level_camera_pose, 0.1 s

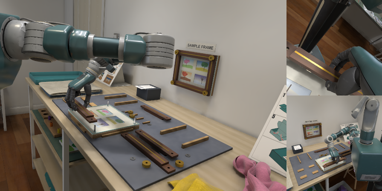R -230 298 805, 0 100 0, -80 0 -60, 26, tips 15 25 125, 24 66 126, 6 67 125, -10 43 56, -21 39 53. Base. Camera 1188, 3 27 96, 100 -10 0
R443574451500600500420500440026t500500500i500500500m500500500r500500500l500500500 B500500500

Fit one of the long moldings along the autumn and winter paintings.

R443575452499600501420500440011t501509498i499495499m500497499l501500500
